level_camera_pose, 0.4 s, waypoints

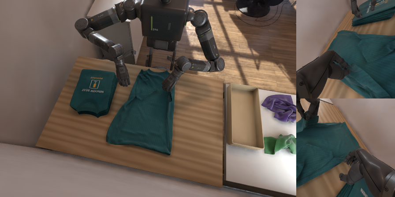R -158 917 542, -1 100 3, 28 3 -96, 40, tips 15 20 124, 21 75 125, 4 74 125, -12 75 122, -27 77 109. L 115 944 499, 0 100 0, 75 1 66, 0, tips 16 -38 125, 22 -52 126, 8 -50 127, -12 -47 122, -28 -49 109. Base. Camera 1070, -1 92 40, 100 1 0
R460729385499600503528503404040t500500500i500500500m500500500r500500500l500500500 L529736375500600500575501566000t500500500i500500500m500500500r500500500l500500500 B500500500

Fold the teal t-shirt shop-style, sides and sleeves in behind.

R461729385499600503527503404040 L532733375500600500575500567000t503461479i497524489m496512493r500499500
